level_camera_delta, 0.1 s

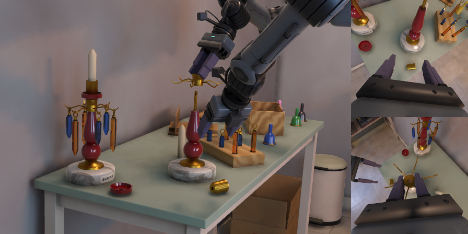R 75 218 1586, -49 78 -38, -61 0 79, 30. L 119 342 1404, -25 75 61, 93 0 38, 72. Base. Camera 518, 1 22 98, 100 -4 0

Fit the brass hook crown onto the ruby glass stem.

R496501480500500500495 L500500500 B500500500
